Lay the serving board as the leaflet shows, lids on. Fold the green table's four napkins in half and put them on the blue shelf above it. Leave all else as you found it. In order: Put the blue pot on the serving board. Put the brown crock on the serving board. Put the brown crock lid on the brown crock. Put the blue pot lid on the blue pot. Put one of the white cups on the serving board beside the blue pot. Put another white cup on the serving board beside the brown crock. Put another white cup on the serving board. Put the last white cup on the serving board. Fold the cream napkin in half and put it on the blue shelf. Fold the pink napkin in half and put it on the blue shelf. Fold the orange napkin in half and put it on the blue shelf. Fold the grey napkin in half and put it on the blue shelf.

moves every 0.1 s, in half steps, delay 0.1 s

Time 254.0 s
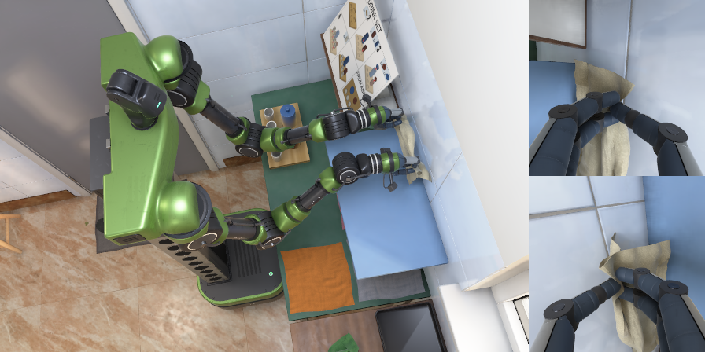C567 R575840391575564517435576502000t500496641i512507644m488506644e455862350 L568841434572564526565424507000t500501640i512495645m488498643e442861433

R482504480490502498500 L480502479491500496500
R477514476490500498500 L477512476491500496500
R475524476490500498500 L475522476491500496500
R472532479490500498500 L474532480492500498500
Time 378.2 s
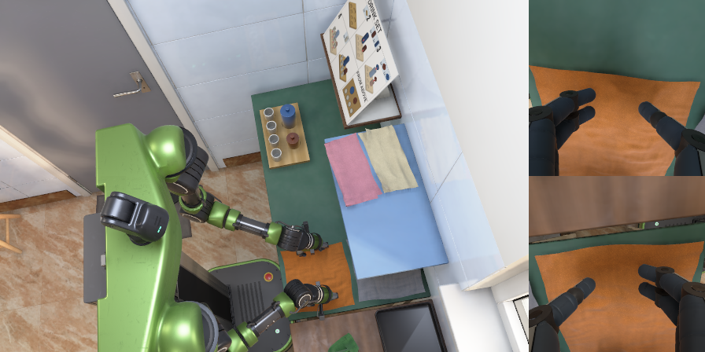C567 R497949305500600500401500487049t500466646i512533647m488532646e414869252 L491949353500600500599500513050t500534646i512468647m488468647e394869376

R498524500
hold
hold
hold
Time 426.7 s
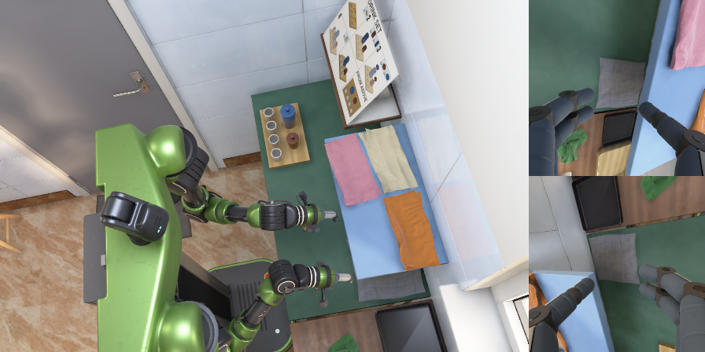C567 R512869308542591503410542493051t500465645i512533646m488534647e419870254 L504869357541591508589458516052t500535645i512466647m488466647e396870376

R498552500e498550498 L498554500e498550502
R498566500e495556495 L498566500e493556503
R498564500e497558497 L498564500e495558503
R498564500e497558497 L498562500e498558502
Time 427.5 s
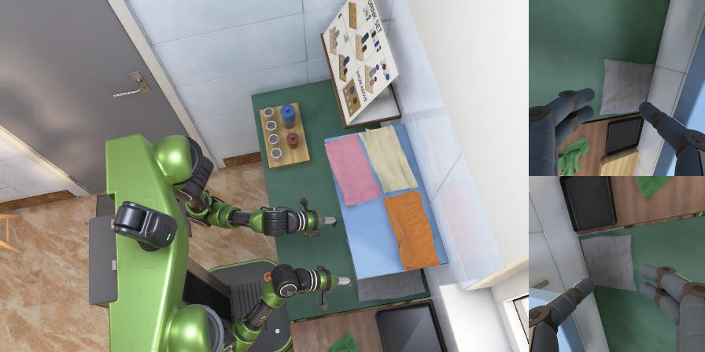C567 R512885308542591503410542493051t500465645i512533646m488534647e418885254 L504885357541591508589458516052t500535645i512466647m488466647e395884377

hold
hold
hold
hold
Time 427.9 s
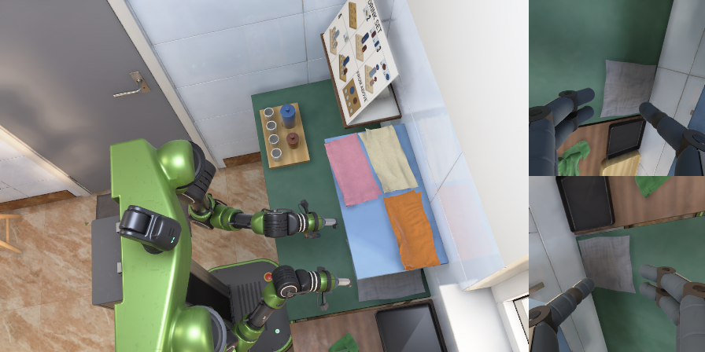C567 R513889308542591503410542493051t500465645i512533646m488534647e419890255 L505889357541591508589458516052t500535645i512466647m488466647e397890376

R500516500 L500516500
R502534500500500498500i500501500m500501500 L502534500500500498500t500501500
R508560500 L508560500501500496500
R511582498501502496500t500499500 L510582500501500494500i500499500
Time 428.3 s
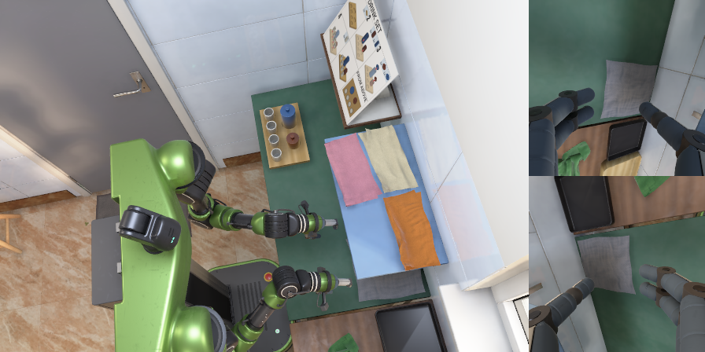C567 R513891308542591503410542493051t500465645i512534646m488534647e418890254 L505892357542591508589458516052t500535645i512466647m488466647e396890376

R515602499499502494500 L515602499501500494500
R518616500500502492500 L518616500499500494500
R524622501 L526622502499500494500
R533624501501502494500 L532624503499500494500
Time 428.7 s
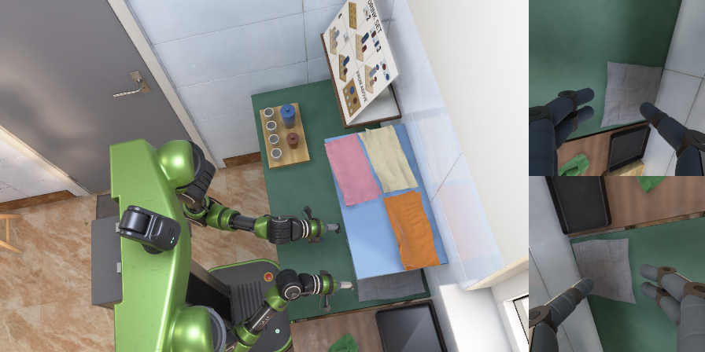C567 R516907308545589502411545494053t500464645i512534646m488534647e414889250 L508907357544589509588455516053t500535645i512466647m488466647e391889378

R542622503 L544620504501498496500
R552618503 L554618506
R560614505 L564612508
R566610506500502502500 L568608509500498502500
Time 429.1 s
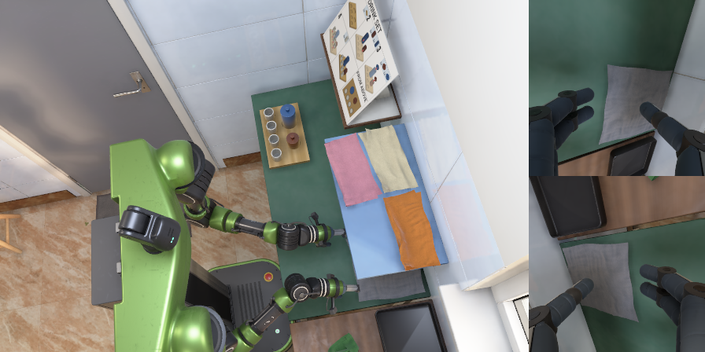C567 R522925308546589502412547495053t500464645i512534646m488534647e414889251 L515926358546589509587453517053t500535645i512466647m488466647e391889377

R578598509501504506500 L579596511499496506500
R588584511499504512500 L592582512497496512500
R601570514500504518500 L605568515496496518500
R612560514499504524500 L611558516495496523500
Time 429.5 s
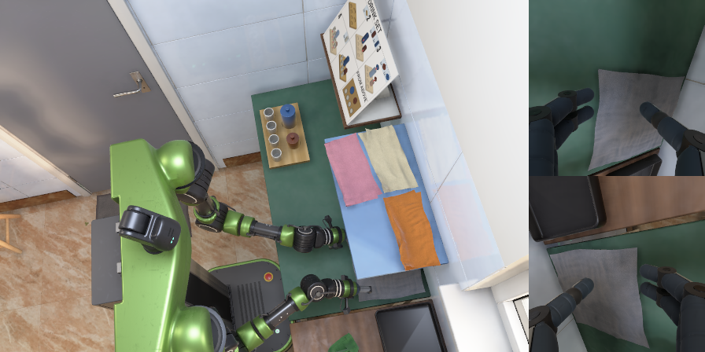C567 R534941310543590502410543497053t500464645i512534646m488534647e422891258 L527941359542590509588457519053t500535645i512466647m488466647e402891373

R613552515500504529500 L613552519494496527500
R607546516499504533500 L609546518493496531500
R594538513500504537500 L597540515492496535500
R581532512500504539500 L583532514489496539500
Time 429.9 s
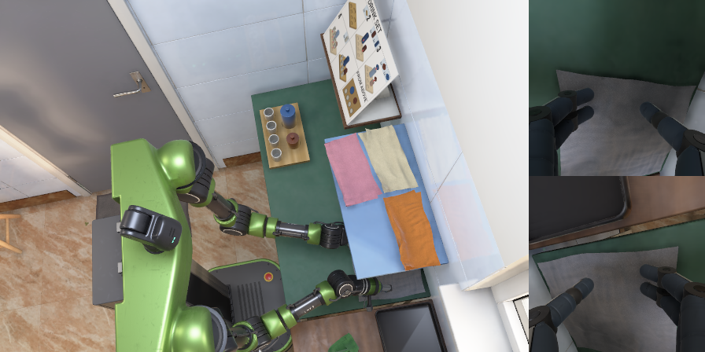C567 R551950312529596500404529498053t500464645i512534646m488534647e440890270 L544950362528596507593471522053t500535645i512466647m488466647e424890368

R568526509499502541500 L567526511489498539500
R554522508500502539500 L555522510490500537500
R538516504501500533500 L539516507493500531500
R522512503501500525500 L523512505495500523500
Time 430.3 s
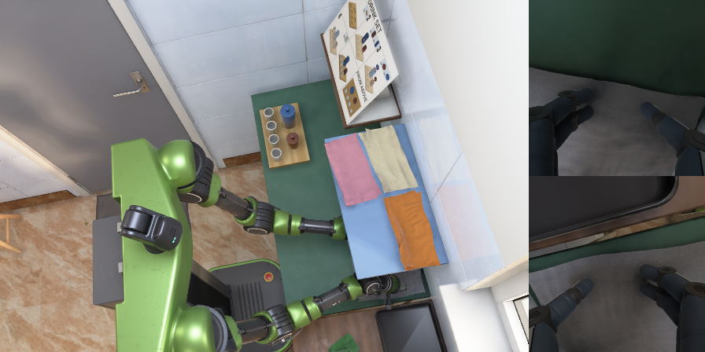C567 R562954314508600500400508500053t500464645i512534646m488534647e460883278 L555954364508600502597491524053t500535645i512466647m488466647e446883367

R510506502501500515500 L512504503497500516500
hold
L500498500
R498498500
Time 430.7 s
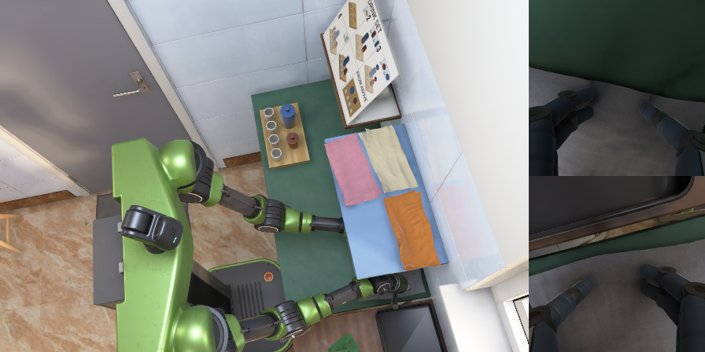C567 R563956314499600500400499500053t500464645i512534646m488534647e469879281 L557956364499600500597501524053t500535645i512466647m488466647e456878367

hold
hold
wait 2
R498504500 L498504498
R500510500 L498510498
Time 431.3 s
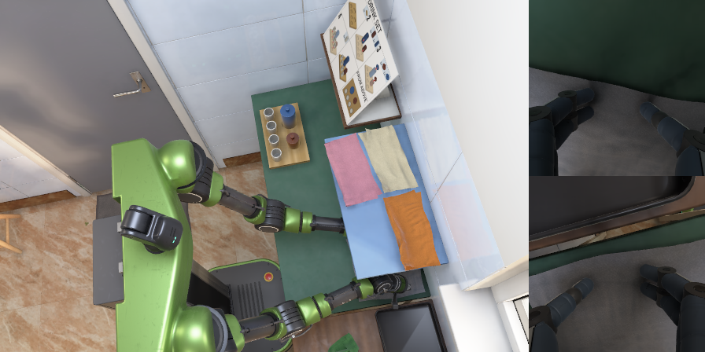C567 R564956314499600500400499500053t500464645i512534646m488534647e469879281 L557956364499600500597501524053t500535645i512466647m488466647e456878367

R500514500 L500514498
R500516498 L500516500
R498514498 L500514500
R498512500 L496514499t500501500
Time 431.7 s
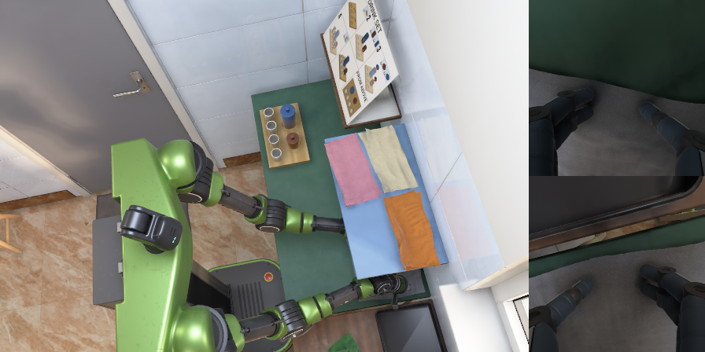C567 R564958314499600500400499500053t500465645i512534646m488535647e470879281 L557957364499600500597501524053t500535645i512465647m488465647e457877367

L496512499
R498510500 L496508499i500501500
R498508500
R498506500i500501501
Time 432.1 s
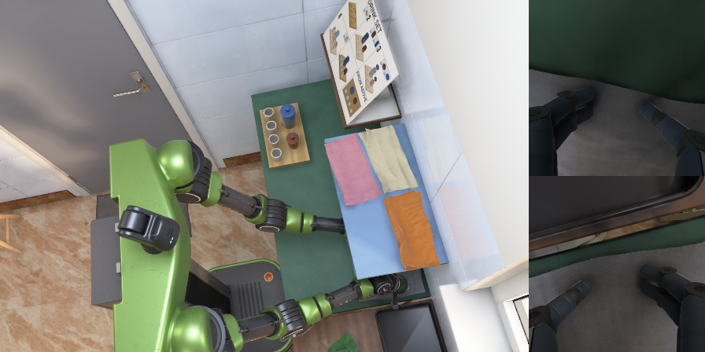C567 R564958314500600500400500500053t500465645i512535646m488535646e471878281 L557957364499600500597501524053t500535645i512465647m488466647e458877367

Lt500501501
Rt500499501 Lt500502501
Rt500498501
hold
Lm500500499
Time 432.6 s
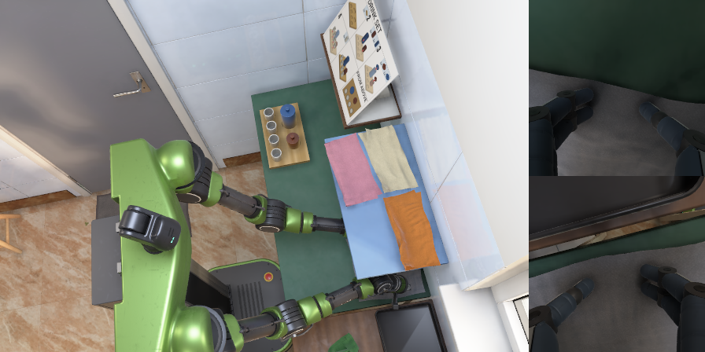C567 R564958314500600500400500500053t500465646i512535647m488535647e470878281 L557957364500600500597500524053t500535646i512465647m488465647e458877367

Li500501499
Lt500503500
Lm500499500
Rt500497500
L498506500500500500500m500500501
R496506499500502500500t500499500i500500501 L498506500500498498500t500501501i500500501
Rt500501500i500499500m500499500 Lt500496499i500503500m500503500
R498504500500504500500t500506499i500496499m500496499 Lt500489498i500508499m500507499
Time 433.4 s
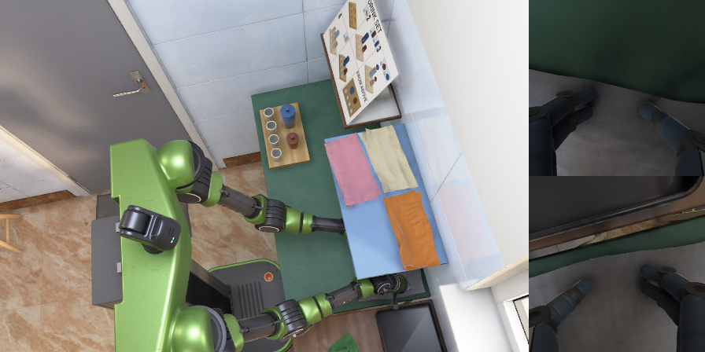C567 R564958314499600500400499500053t500464645i512534647m488535647e470878281 L557958364501600500597499524053t500535645i512465646m488465646e457877367

Rt500513497i500490498m500490498 L496506499t500481495i500514498m500514498
R498506500500504500500t500521495i500484497m500484497 Lt500477493i500520496m500520496
Rt500525492i500480496m500481496 L498504500500498498500t500483495i500519497m500519497
R498504500500504500500t500516495 Lt500512504i500497502m500496502
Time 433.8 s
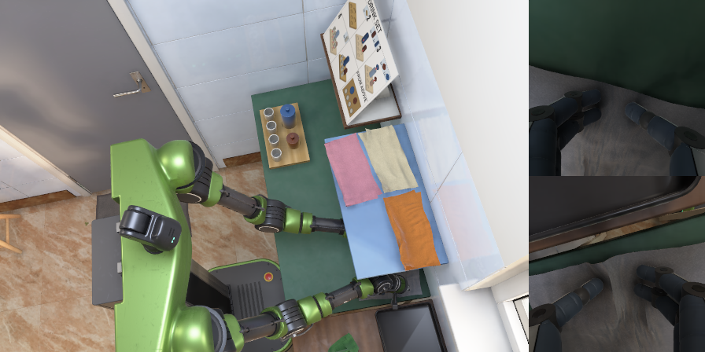C567 R564958314499600500400499502029t500480642i512528645m488524644e470878281 L557958364500600500597499525019t500514640i512477644m488479644e457878367

Rt500505500i500488499m500493500 L498502502i500489504
Rt500498503i500496500m500499501 L498502500500498500500t500515505i500488504m500490503
R498500500500502500500t500494504i500501502m500503502 Li500489504m500492503
Rt500489504i500506502m500508502 Lt500501501i500491503
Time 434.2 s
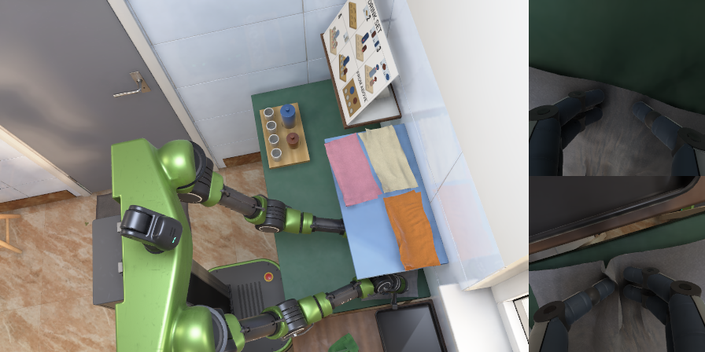C567 R564959314499600500400499503009t500488641i512516643m488514643e470878281 L558958364501600501597499526034t500527645i512477645m488476645e457878367

R498502500500504500500t500486504i500510503m500511503 L492508500500498500500i500491503
Rt500487504i500511503m500511503 L492510500i500491502
Rt500487504i500510503m500510503 Lt500499500m500495501
Rt500488502i500509502m500509502 L492510500500498502500i500490502
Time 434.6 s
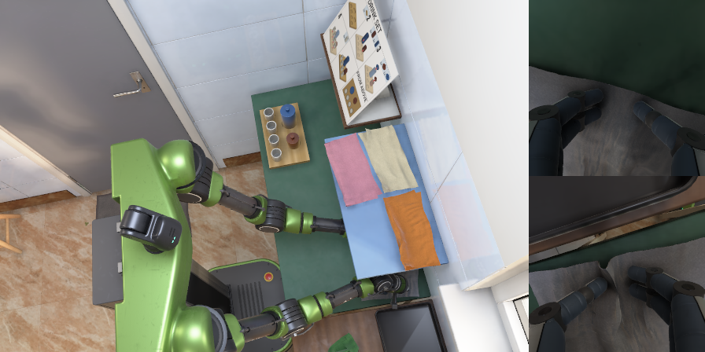C567 R564958314499600500400499505025t500479644i512522646m488522645e471878282 L558957364502600501596498526035t500528646i512476646m488475646e457877367

Rt500488502i500508502m500508502
Rt500489502i500508502m500507502 Lm500494501
R497508497i500507501m500507501 Li500489502
Rt500492501i500507501m500507501
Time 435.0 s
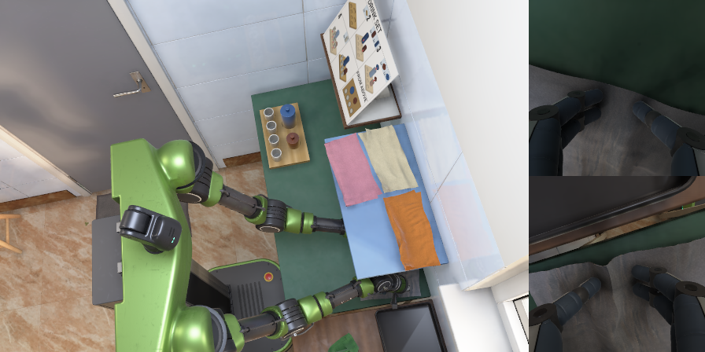C567 R564958314499600500400500505036t500472645i512526647m488525647e471878282 L558957364501600501596499527035t500527645i512476646m488475646e458877367

Rt500493501 Li500489502
Li500488502
Rt500498500i500502500m500502500 Lm500495502
Rt500506499i500495499m500495499 L490508498
Rt500512497i500491498m500491498 L490504498498500502500
Rt500517495i500487497m500487497 L492502498t500502500i500487502m500492501
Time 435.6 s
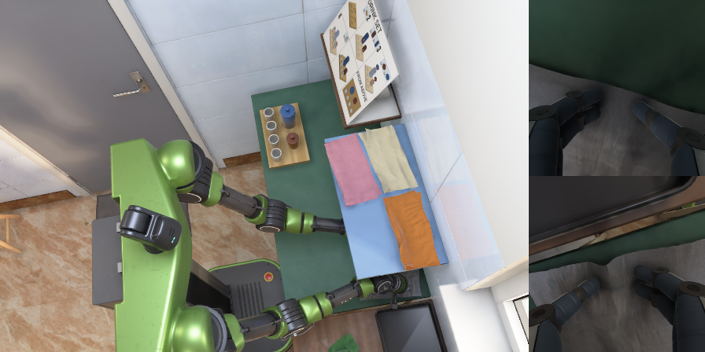C567 R564958314500600500400500505038t500472645i512527646m488527646e471878282 L558957364501600501596499527036t500527645i512473647m488474647e458877367

L494500499498502502500
Rt500507499i500492499m500494499 L497500497t500504500i500486501m500489500
Rt500500501i500495500 L500500498500504502500m500494500
Rt500496503i500497501m500501502 L503500497500504502500t500506500i500488500m500498499
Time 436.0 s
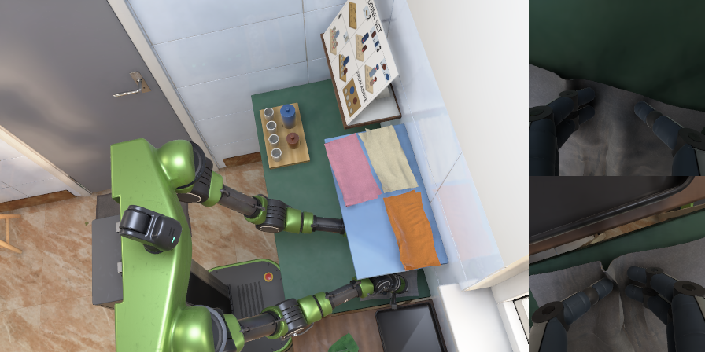C567 R563958314499600500400499505014t500487641i512520645m488516644e471878282 L558957364500600499597500526048t500530645i512465648m488465647e458877367

Rt500496502 L505500497500506500500t500504500m500502499
Rt500496502i500498501m500502502 L505500495500506500500t500506500i500491499m500499499
L505500495500506500500i500495499
Rt500497502m500502501 L505500497500506500500i500498499m500498500
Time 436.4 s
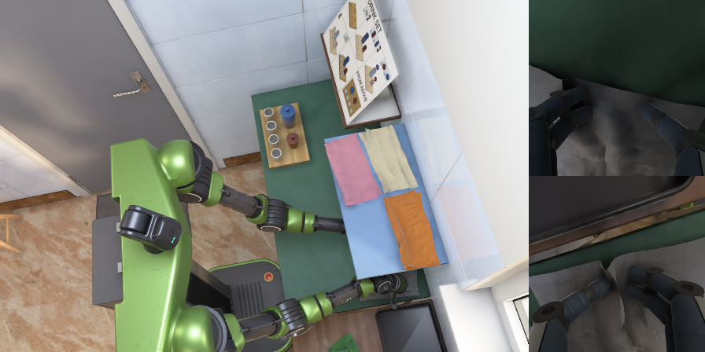C567 R564958314499600500400499505018t500483644i512521646m488516645e471878282 L558957363499600499597501523058t500535645i512456647m488465646e459877367

Lt500499500i500495499m500501500
Lt500493499i500503500m500505500
L500500500t500488498i500509500m500509499
Lt500485496i500514499m500511498
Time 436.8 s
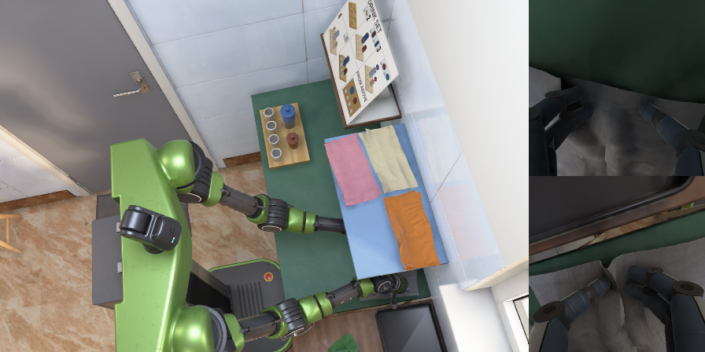C567 R564958314499600500400499505018t500483644i512521646m488517646e471878282 L559957363499600500598501521056t500533645i512454647m488466646e460876367

Lt500490498
Lt500512502i500503500m500492501
hold
Rm500502501
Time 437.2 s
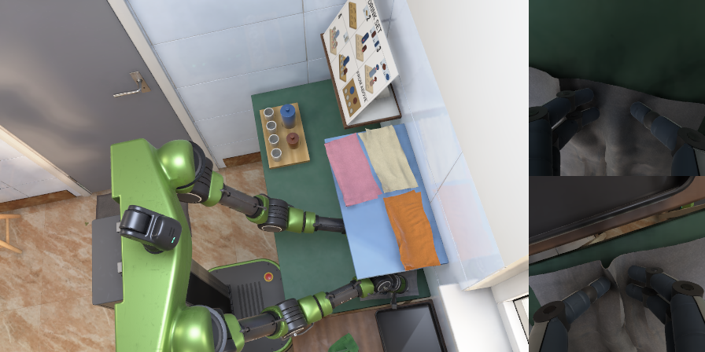C567 R564958314499600500400499505018t500483644i512521646m488517646e471878282 L559958363499600499598501521044t500529644i512465646m488470646e460876367

hold
hold
L500500500
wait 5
L500496498
L498492498t500499500
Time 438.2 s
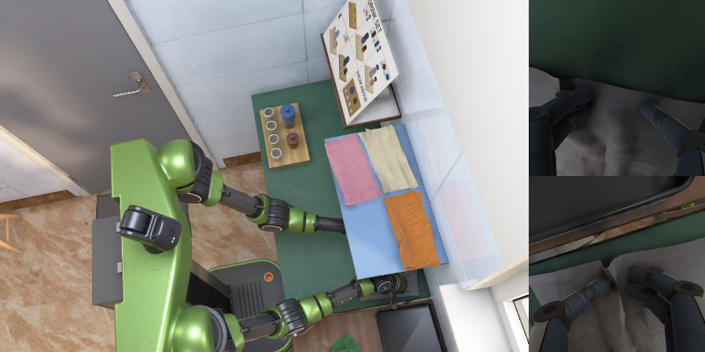C567 R564958314499600500400499505018t500483644i512521646m488517646e471878282 L559957363499600499598501521057t500537645i512464646m488464647e460876367

L496490499500500498500t500495500i500503500m500504500
L490492498500498498500t500490498i500507499m500507499
L486494497t500484496i500512498m500512498
L486496497500496500500t500502500i500500501m500499500
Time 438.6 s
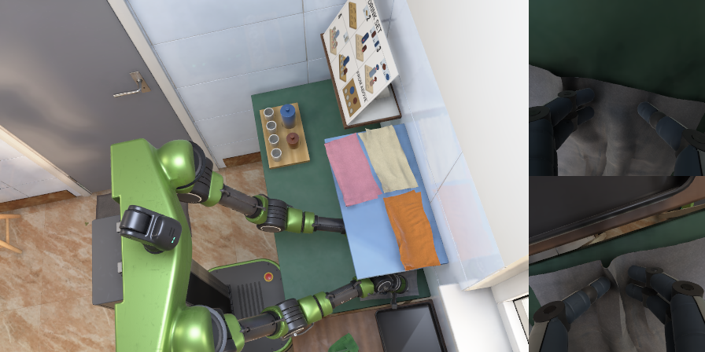C567 R564958314499600500400499505018t500484644i512521646m488517646e471878282 L559956363500600500598500522046t500531645i512468646m488468646e459877367

L486500497500496500500i500496501m500496501
L488502499
hold
L496502499
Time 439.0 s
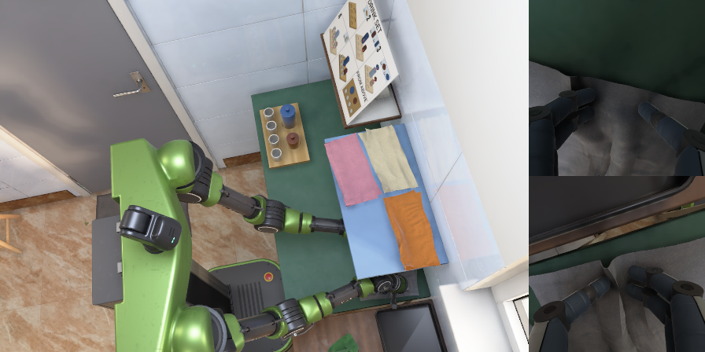C567 R564958314499600500400499505018t500484644i512521646m488517646e471878282 L557956363500600500597500523050t500534645i512467647m488467647e456878367

hold
hold
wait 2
L502502500
L506506501
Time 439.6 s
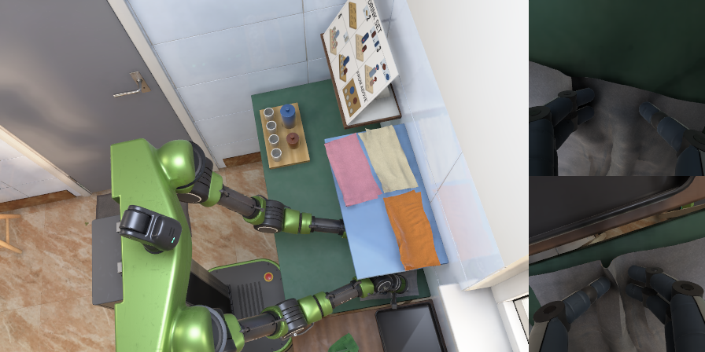C567 R564958314499600500400499505018t500484644i512521646m488517646e471878282 L556957362500600500597500523051t500535645i512466647m488466647e456878367

L506510501
L504514501
L500514500
hold
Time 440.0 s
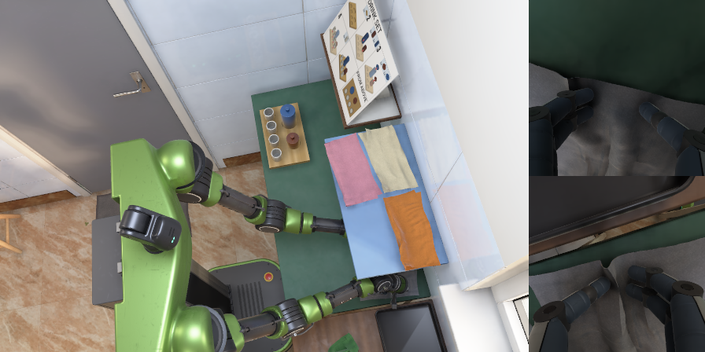C567 R564958314499600500400499505018t500483644i512521646m488517646e471878282 L557957363500600500597500523053t500535645i512465646m488465647e458877366

L498512500i500502500
L498508502
Lm500502500
Lt500501501i500503501
L496506499
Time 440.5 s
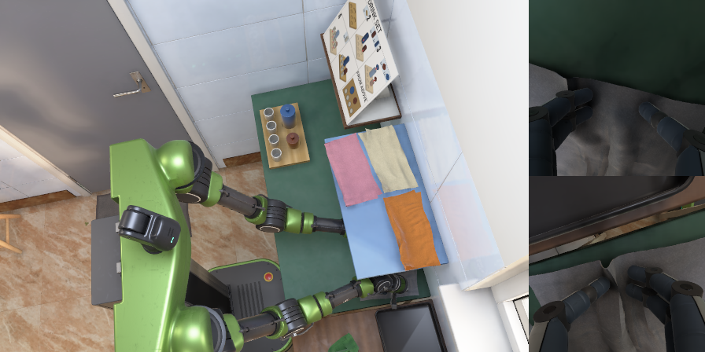C567 R564958314499600500400499505018t500483644i512521646m488517646e471878282 L558958363500600499597500523053t500534645i512464646m488465646e458877367

hold
Lt500502500i500504500
Lt500502500
Li500504500m500499500
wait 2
L498506500500498500500t500497500i500503500m500502500
Lt500492498i500507499m500506499
Lt500483496i500513498m500513498
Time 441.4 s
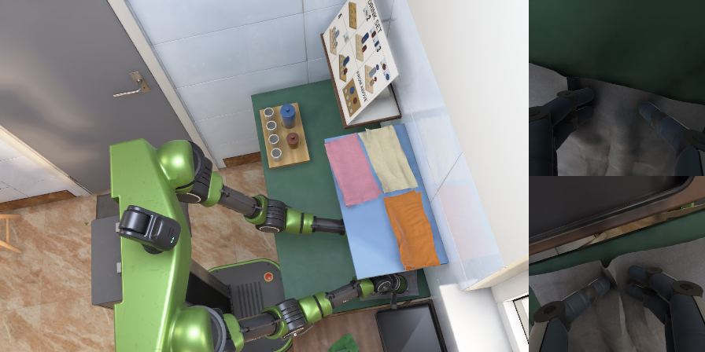C567 R564958314499600500400499505018t500483644i512521646m488517646e471878282 L557958363500600500597500524051t500534645i512465646m488467646e458877366

L498506500t500476493i500520496m500519496
L500506500t500479494i500521496m500518496
Lt500489497i500515497m500511498
L500504500500498500500t500498500i500506499m500503500
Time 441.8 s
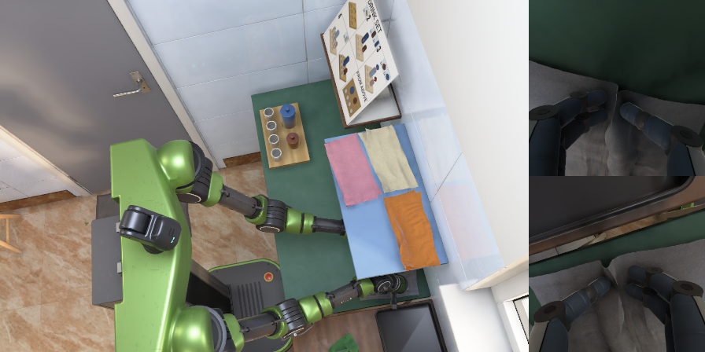C567 R564958314499600500400499505018t500483644i512521646m488517646e471878282 L557958363499600500597501524010t500510639i512482643m488485643e458877366

Lt500509504i500496502m500494502
L498500500500498500500t500516506i500490504m500488504
Lt500516506i500489504m500487504
L496504501500498500500t500512504i500490504
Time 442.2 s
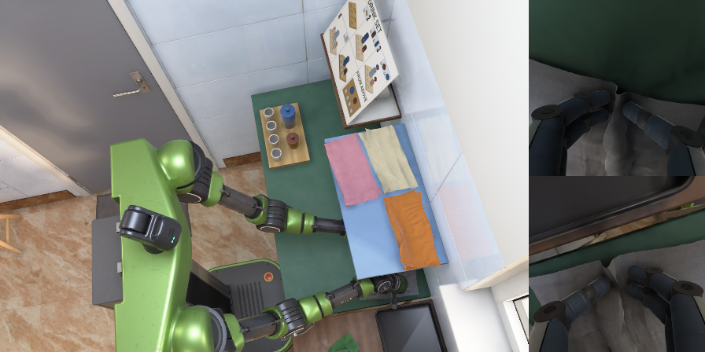C567 R564958314499600500400499505018t500483644i512521646m488517646e471878282 L558958363500600500597500525019t500518643i512482644m488482644e459877366

Lt500510503i500491503m500491503
Lt500507502i500494502m500495502
Lt500507502i500494502m500495502
Li500494502
hold
Li500494502
hold
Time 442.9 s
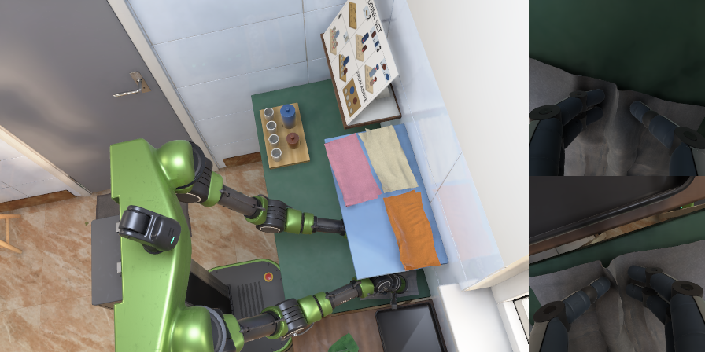C567 R564958314499600500400499505018t500483644i512521646m488517646e471878282 L558957363500600500597500526031t500525645i512477647m488477647e458877366

Li500493502
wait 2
L494510499500498502500t500499500i500500501m500501500
R498506498 Lt500494498i500504499m500504499
L494508499t500488496i500509497m500509497
Rt500496501i500498501 Lt500481493i500514495m500514495
Rt500499500i500499500m500500501 Lt500479491i500518494m500518494
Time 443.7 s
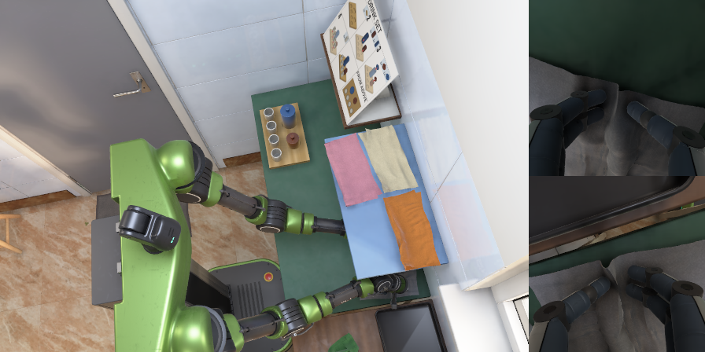C567 R564958314499600500400499505018t500483644i512521646m488517646e471878282 L557958363499600500596501527020t500517643i512481645m488480645e459877366

Rt500504499i500496499m500496499 Lt500484493i500516495m500515495
R498504498t500510497i500492498m500493498 Lt500494498i500508498m500508498
Rt500511496i500490497m500491497 L500502500t500500502i500503501m500502501
Lt500504503i500500501m500499502
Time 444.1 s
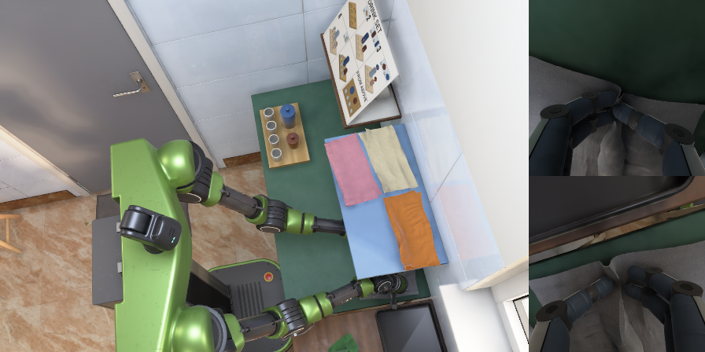C567 R564958314498600500400498505011t500489643i512520646m488514645e471878282 L557958363499600500596501527000t500505639i512491643m488492642e458877366

Rt500502500i500494499m500497500 Lt500505504i500499502m500498502
R498502500t500498502i500499501m500501501 L498506502t500505503i500498502m500497502
R498504500t500496503 Lt500505503i500497502m500496502
Ri500501501m500502501 Lm500496502
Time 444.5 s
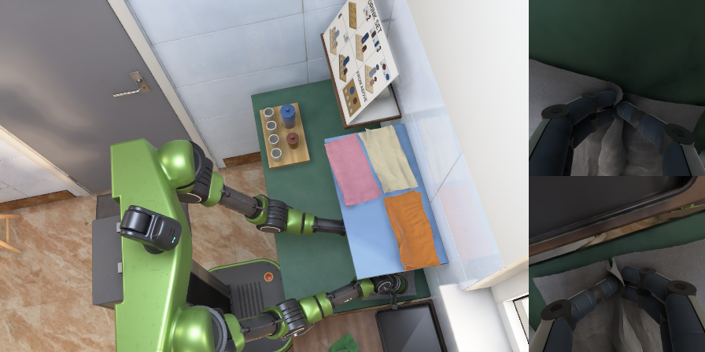C567 R564958314499600500400499505002t500492642i512513645m488509644e471878282 L558958363499600500596501527001t500509642i512491644m488491644e459877366

R498506500t500497502i500502502 L498506500t500505502i500497502
R498506500m500502502 Lm500496502
Rt500496502 Li500496502
L496506499t500505502i500496502m500496502
Lt500506503i500495502m500494502
R498506500 Lt500508503i500493502m500493502
Li500492502m500493502
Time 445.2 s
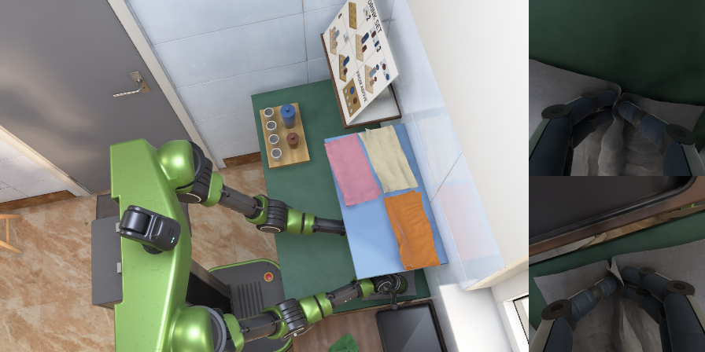C567 R564958314499600500400499505004t500491644i512513645m488510645e471878282 L558958363500600500596500527004t500511643i512490644m488490644e459877366

R496504499m500502501 L498506502t500509503i500492502m500493502
Ri500502501 Lt500510503i500492502m500492502
R496506499m500502501 L496506501t500509503i500494503m500494503
Rt500495501m500504501 Lt500509503i500494503m500494503
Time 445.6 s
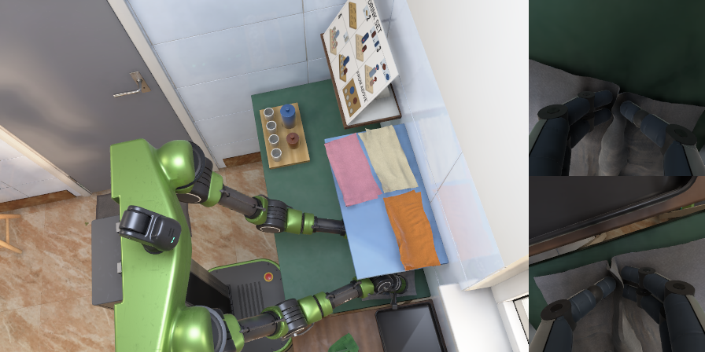C567 R564958314499600500400499505004t500490644i512513646m488510645e471878282 L558958363500600500596500527010t500513644i512486645m488486645e459877366

Rt500493501i500503501m500505501 Lt500505502i500495502m500496502
Rm500506501 Lt500498500i500501500m500501500
Rt500493502m500506501 L494506501t500494498i500503499m500503499
Rt500494502m500506501 Lt500495499i500502499
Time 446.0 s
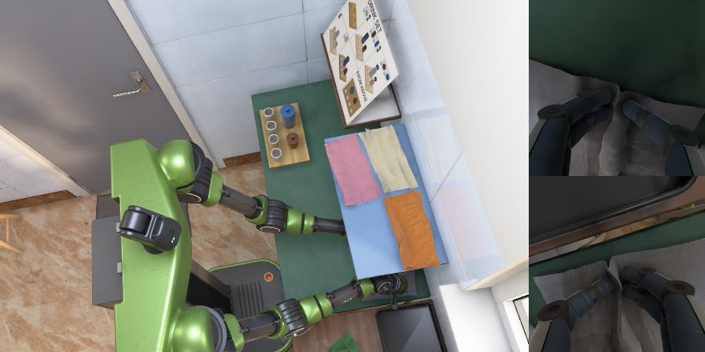C567 R564958314499600500400499505008t500487644i512513645m488512645e471878282 L558958363500600500596500527014t500516645i512485646m488485646e459877366

Rt500493503i500504502m500506502 Lt500497500i500501500m500501500
Ri500505502m500506502 Lt500500501
Rt500492503 Lt500502501
R496506499i500505502m500505502
Rt500492503i500505502m500505502 Li500499501
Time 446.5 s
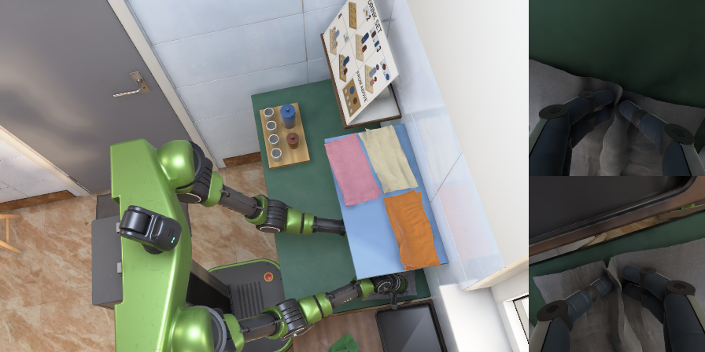C567 R564958314499600500400499505013t500485645i512515646m488516646e471878282 L557958363499600500596501527008t500512644i512487645m488487646e458877366

Rt500491503
Ri500505502 Lm500499501
Rt500501500i500499500m500499500 Lt500499500i500501500m500501500
R498506500t500506498i500495499m500495499 L498506502
R498504500t500510496i500492497m500492497
hold
Rt500513494i500488495m500488495 Lt500493497i500505498m500506498
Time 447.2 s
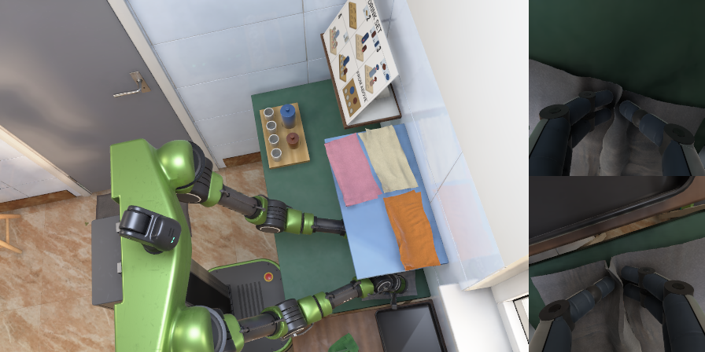C567 R564958314499600500400499505004t500491643i512512645m488513645e471878282 L557958363499600500596501527008t500512644i512487646m488487646e458877366

Rt500517491i500485494m500485494 L498504502t500485493i500512496m500512496
R498500500t500516491i500486494m500486494 Lt500479488i500518492m500518492
R498502500i500486494m500486494 Lm500517493
R496504499m500486494 Lt500486492i500515494
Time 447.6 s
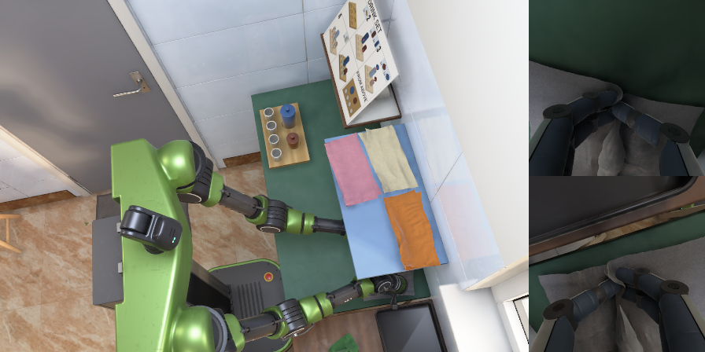C567 R564958314499600500400499505000t500495641i512507644m488508644e471878282 L557958363499600499596501527000t500503641i512492644m488492644e458877366

L498502500
hold
R498504500 L498504500t500485492
Rt500516491
hold
Ri500486494
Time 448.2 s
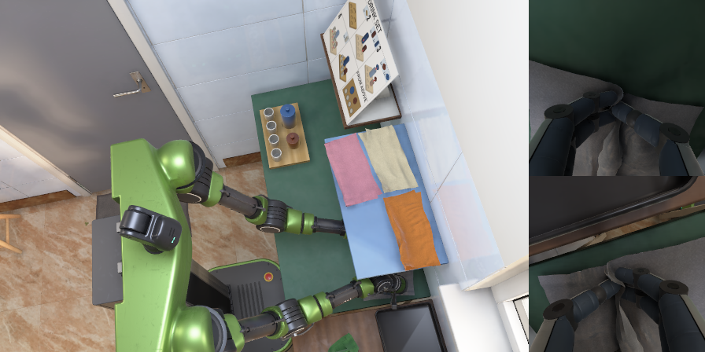C567 R564958314499600500400499505000t500495641i512507644m488508644e471878282 L557958363499600500596501527000t500503641i512492644m488493644e458877366

Rm500486494
Li500515493
hold
R498506500
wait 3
R496502499501500496500 L498500502501500496500
R496498499500500492500 L498496502502502492500
R496490499500500484500 L496490501503502484500
R496484501499500477500 L494484501505502479500m500514493
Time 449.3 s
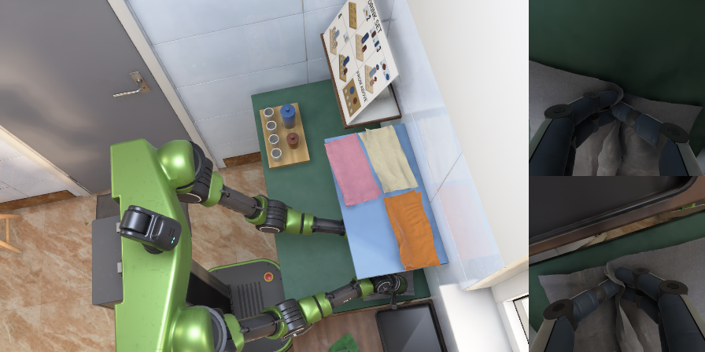C567 R564958314500600500400500505000t500495641i512506644m488508644e470878281 L557958363500600500596500527000t500503641i512492644m488493644e458877366

R492474500500498473500 L492476500506502475500
R491468502499498469500 L488470499506502471500
R489464502499498467500 L488466499509502469500
R489464502499498467500 L488464499509502467500
